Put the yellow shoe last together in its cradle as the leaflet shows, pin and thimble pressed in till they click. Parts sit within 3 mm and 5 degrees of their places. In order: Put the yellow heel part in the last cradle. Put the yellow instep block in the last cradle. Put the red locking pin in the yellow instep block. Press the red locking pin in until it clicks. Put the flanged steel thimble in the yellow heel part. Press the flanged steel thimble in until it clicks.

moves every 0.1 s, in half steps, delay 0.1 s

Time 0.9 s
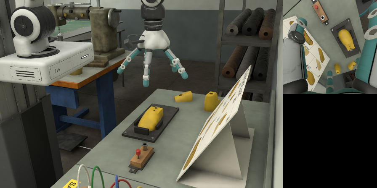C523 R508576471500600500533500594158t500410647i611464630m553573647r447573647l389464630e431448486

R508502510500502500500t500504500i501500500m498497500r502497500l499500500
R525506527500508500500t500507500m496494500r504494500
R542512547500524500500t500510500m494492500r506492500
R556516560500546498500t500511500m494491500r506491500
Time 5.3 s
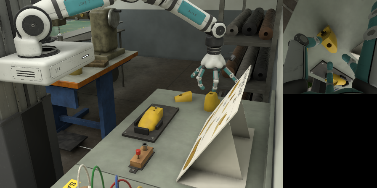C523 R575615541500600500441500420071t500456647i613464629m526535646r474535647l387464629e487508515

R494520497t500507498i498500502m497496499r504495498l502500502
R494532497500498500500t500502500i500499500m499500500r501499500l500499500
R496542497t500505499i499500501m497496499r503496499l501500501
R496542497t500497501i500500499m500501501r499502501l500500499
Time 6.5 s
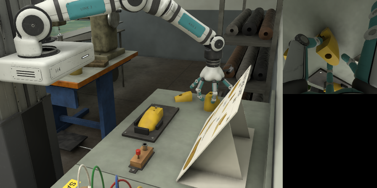C523 R575629541500600500441500419067t500458647i613464629m524534647r475534647l387464629e489516515

Rt500505500m497496500r503496500
Rt500505500m497496500
Rt500505500m497496500r503496500
Rt500505500m497496500r503496500
Rt500501500m497496500r503496500
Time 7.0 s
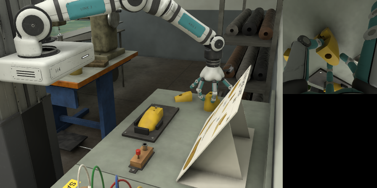C523 R575629541500600500441500419057t500463647i613464629m521530647r478530647l387464629e489516515

Rt500499500m497496500r503496500
Rt500506498i499500501m497496498r503496498
Rt500518493i495501504m492490495r508490495l505501504
Rt500527488i494502505m488484491r513484491l506502505
R498496500t500528486i494502505m486481489r514481489l506502505
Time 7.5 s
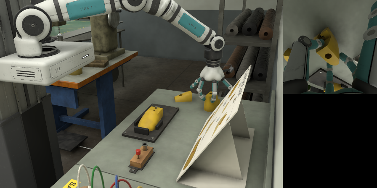C523 R575629541500600500441500419052t500466646i611464631m520527646r480527646l389464631e489516515

R498488500i494502505l506502505
R496474499500498500500i494502505m486480489r514480489l506502505
R496446499500494500500i494502504l506502505
R494424499500488500500i494502504l506502504
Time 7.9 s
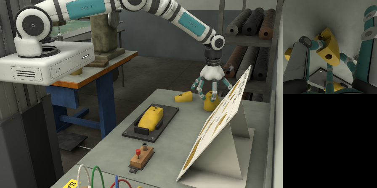C523 R575627541500600500442500419051t500467646i604466636m520527646r480527646l395466636e489515515

R486420497500466498500i494502504l506502504
R478434498500444500500i493502504m485480489l507502504
R472450499500434500500i493502504l507502504
R468466498500434500500i493502504l506502504
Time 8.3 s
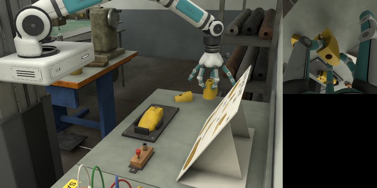C523 R573612541500600500464500407051t500467646i597468641m520527646r480527646l402468641e485502514

R466476496500434502500i494502503l505502503
R464482495500434502500
R462486497500436500500l501500500
R460490496500436500500
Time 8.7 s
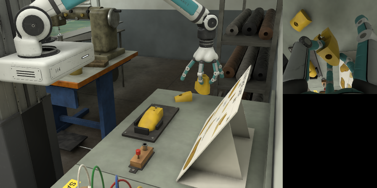C523 R566607540500600500515500401051t500467646i590471645m519527646r480527646l409471645e481492514

R460494496500436502500r515480489l501500500
R460496496500436502500
R460496496500436500500
R458496496500436500500
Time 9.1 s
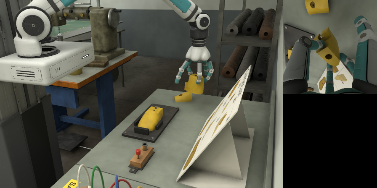C523 R557606540500600499560500420051t500467646i589471645m519527646r480527646l410471645e477485514

R458496496500436500500
R460496496500434500500
R460496496500434500500
R460496496500436500500
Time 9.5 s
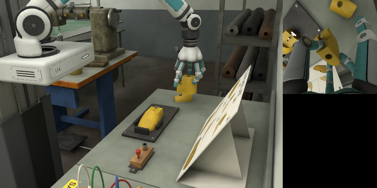C523 R549606539501600499591499459051t500467646i589471645m520527646r480527646l410471645e473479513

R460496496500436502500
R460496496500436502500
R460496496500436500500
R460496496500436500500
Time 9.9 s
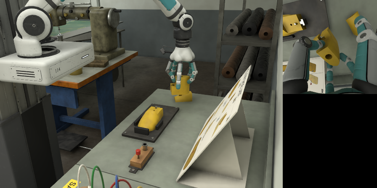C523 R540606539500600500600500508051t500467646i589471645m520527646r480527646l410471645e469475513

R458496496500436500500
R460496496500436500500
R460496496500434500500
R456498498500434500500
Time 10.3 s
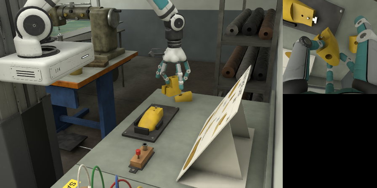C523 R532606538501600500584499554051t500467646i589471645m520527646r480527646l410471645e464470512

R448504496500436500500
R444512495500444500500
R460522496500464500500
R478528498500484500500
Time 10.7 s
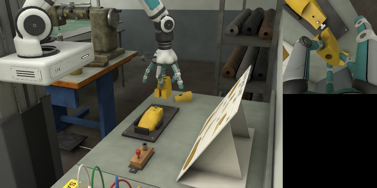C523 R521608537501600500549499587051t500467646i589471645m520527646r480527646l410471645e460466512

R490518498
hold
hold
R497502495
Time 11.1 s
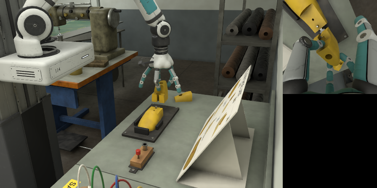C523 R519612537501600500543499590051t500467646i589471645m520527646r480527646l410471645e461468513

R495510493502500502500
R494518491t500525488r516481489l501500500
R494522491
R495520495
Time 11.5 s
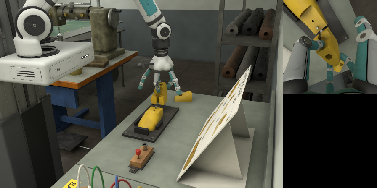C523 R518615536500600501543499590051t500467646i589471645m520527646r480527646l410471645e463469513

R496514497
R496508497
R496504497
hold
